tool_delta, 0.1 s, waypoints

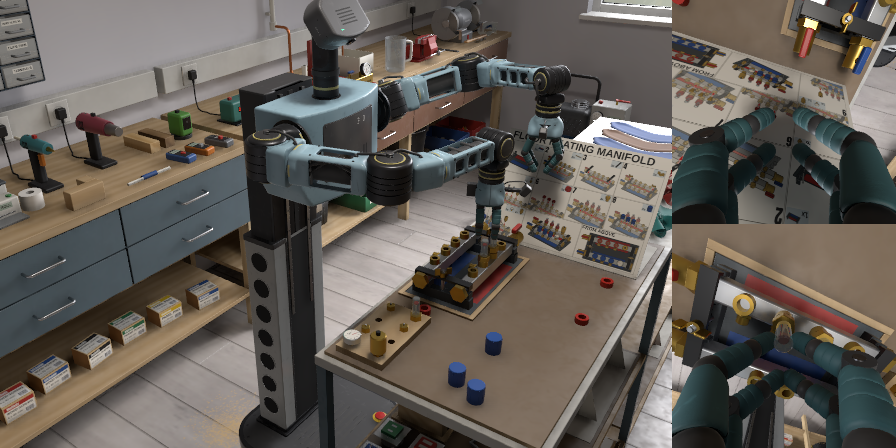R 343 751 1403, 0 100 0, -21 0 -98, 10, tips 19 -13 130, 19 13 130, -19 6 127, -19 -6 127. L 510 658 1580, 0 100 -1, -93 0 37, 15, tips 19 15 131, 19 -16 131, -19 -15 131, -19 16 131. Base. Camera 889, -1 46 89, 100 2 0

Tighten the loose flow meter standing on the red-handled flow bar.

R504489500500500575490t500517492i500474487m500483491r500516491 L500500500499500501500t500500500i500500500m500500500r500500500 B500500499
